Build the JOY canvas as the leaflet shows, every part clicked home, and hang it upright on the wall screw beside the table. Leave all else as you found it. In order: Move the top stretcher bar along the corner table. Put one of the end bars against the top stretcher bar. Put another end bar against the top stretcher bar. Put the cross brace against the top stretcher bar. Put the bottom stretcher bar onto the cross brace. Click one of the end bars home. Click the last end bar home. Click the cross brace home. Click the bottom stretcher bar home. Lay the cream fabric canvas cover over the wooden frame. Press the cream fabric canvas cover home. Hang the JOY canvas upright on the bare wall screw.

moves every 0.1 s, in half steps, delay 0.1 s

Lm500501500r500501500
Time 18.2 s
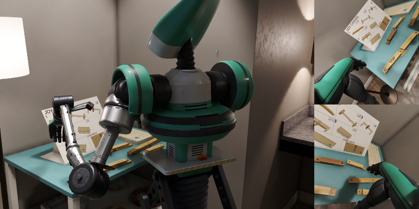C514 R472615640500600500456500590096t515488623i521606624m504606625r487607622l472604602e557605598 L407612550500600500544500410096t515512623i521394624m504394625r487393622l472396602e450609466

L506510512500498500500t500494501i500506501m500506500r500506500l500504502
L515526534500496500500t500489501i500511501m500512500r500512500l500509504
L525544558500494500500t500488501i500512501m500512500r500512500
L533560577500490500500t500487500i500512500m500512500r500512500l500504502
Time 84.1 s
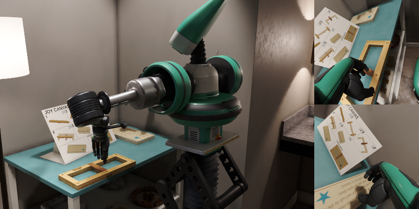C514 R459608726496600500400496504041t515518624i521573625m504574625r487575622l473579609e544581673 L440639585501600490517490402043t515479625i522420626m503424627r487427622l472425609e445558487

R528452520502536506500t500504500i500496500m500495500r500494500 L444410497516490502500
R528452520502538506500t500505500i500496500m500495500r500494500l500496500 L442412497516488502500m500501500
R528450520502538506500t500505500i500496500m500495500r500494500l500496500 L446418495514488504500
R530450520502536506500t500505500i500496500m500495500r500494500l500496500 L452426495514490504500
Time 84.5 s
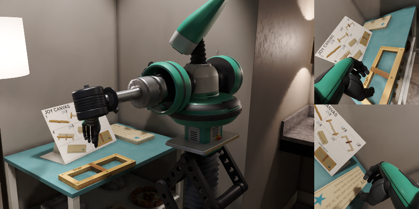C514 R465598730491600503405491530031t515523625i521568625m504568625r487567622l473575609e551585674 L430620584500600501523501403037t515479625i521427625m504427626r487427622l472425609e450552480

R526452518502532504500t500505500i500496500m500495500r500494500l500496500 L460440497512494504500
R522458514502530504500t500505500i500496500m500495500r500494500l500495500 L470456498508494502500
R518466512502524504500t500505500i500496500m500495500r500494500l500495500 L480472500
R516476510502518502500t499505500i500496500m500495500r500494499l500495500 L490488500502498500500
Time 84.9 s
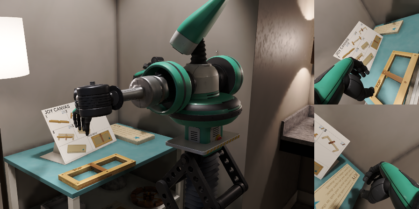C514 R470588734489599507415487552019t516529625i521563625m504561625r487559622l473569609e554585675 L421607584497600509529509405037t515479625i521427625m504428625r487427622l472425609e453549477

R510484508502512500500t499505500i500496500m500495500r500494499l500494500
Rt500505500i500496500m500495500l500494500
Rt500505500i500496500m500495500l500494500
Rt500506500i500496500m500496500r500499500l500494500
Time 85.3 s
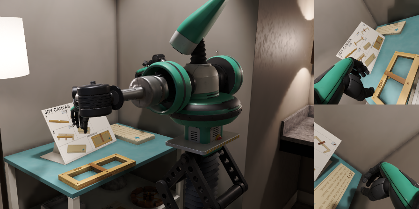C514 R472584736488599509421485559007t515535625i521558625m504555625r487552621l472561610e554585675 L420605584497599510530510405037t515479625i521427625m504428625r487427622l472425609e454549476

Rt500506500i500496500l500494500
Rt500505500i500495500l500495500 B503500501
Rt500502499i500499500 B510501504
Rt500507498i500498499m500498499 B520502509
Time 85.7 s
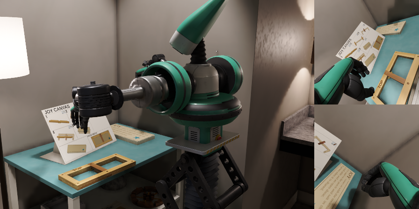C514 R472584736488599509421485559000t515541625i521554626m504551626r487551621l472554610e554585675 L420605584497599510530510405037t515479625i521427625m504428625r487427622l472425609e453549477

R494504504498500500500t501512496i499495498m500497499 B528503512
Rt502515494i499493497m500496498 B533503514
Rt501505498i500497499m500498499 B535504515
Rt501502499i500498499m500499499 B533504515
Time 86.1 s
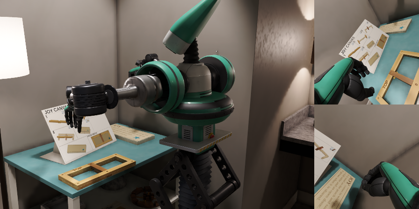C514 R459584740488599508419485557000t515545624i521553625m504550625r487551621l472553610e542585681 L411605586497599510533510406037t515479625i521427625m504428625r487427622l472425609e448549480

L504498496 B528503513
B520502509
R506496496 B511501505
hold
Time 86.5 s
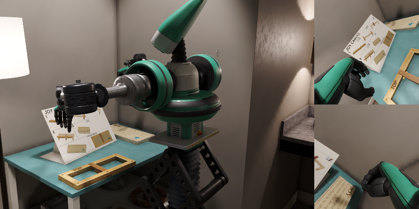C514 R442585743488599508417486554000t515543624i521554625m504550625r487551621l472553610e529585688 L400606588497600509536510407037t515479625i521427625m504428625r487427622l472425609e442549483

hold
hold
hold
hold
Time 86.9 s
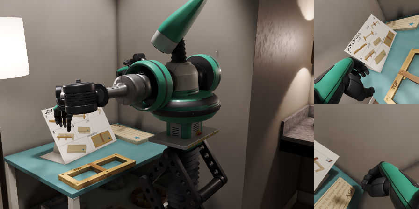C514 R442584743487599508417485554000t515543624i521554625m504550625r487551621l472553610e528585689 L400605588496599509536510407037t515479625i521427625m504428625r487427622l472425609e441549483

hold
hold
hold
R502500500 L502500500
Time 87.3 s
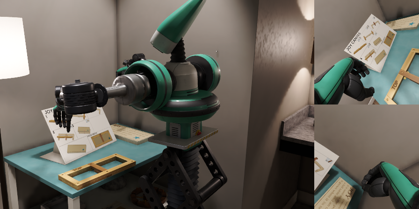C514 R441584744488599508417486554000t515543624i521554625m504550625r487551621l472553610e528585689 L400606588496600509536510407037t515479625i521427625m504428625r487427622l472425609e441549483

R500510500e500510500 L500510500e500506500
R498526500e498526502 L500524500e498516502
R498542500e498544504 L498538500e498528502
R498550502e498552504 L500548500e498536502
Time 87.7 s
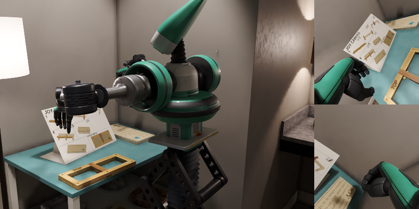C514 R442587743488599508417485554000t515543624i521554625m504550625r487551621l472553610e528587688 L400608588496599509536510407037t515479625i521427625m504428625r487427622l472425609e441550483

R500554502e500554504 L500554500e496536504
R500548500500500500500e500550504 L500550500500500500500e496534504
R500544498e498548506 L500544500e496532504
R500538500e496546508 L500538500e498532502
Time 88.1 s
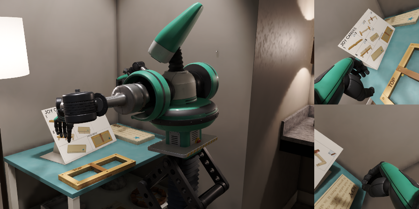C514 R441597744488599508417486554000t515543624i521554625m504550625r487551621l472553610e528598689 L400617588497600509536510407037t515479625i521427625m504428625r487427622l472425609e440557484

R500540500e496548508 L500540500e498532502
R500540500e496548508 L500540500e498530502
R500542500e496548508 L500542500e498528504
R502540500e496548508 L502542500500500498500e498528504
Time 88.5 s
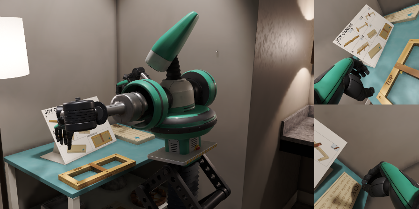C514 R441607744488599507417486554000t515543624i521554625m504550625r487551621l472553610e527608690 L400627588496600509536510407037t515479625i521427625m504428625r487427622l472425609e440564484

R502540500e496548508 L500540500e498528504
R500538500e496548510 L500538500e500526504
R500540500e496548510 L500540500e500524504
R500538500e496548510 L500538500e502520504
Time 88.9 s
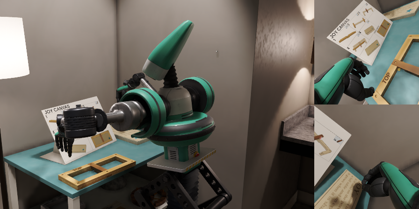C514 R441615744488599508417486554000t515543624i521554625m504550625r487551621l472553610e527618692 L400636588497600509536509407037t515479625i521427625m504428625r487427622l472425609e440570485

R500530498e494546512 L500530500e504516504
R502518498e494538514 L502522498500500502500e508512504
R502504498e496520510 Le508502502
R502496500 L500498500
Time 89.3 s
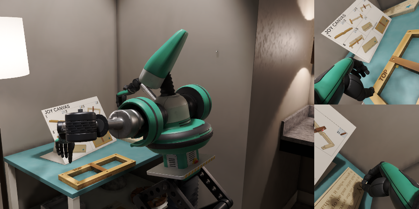C514 R441621743488599508417486554000t515543624i521554625m504550625r487551621l472553610e526628694 L400642588497600509536509407037t515479625i521427625m504428625r487427622l472425609e441573486

hold
hold
hold
R484516512502500504500
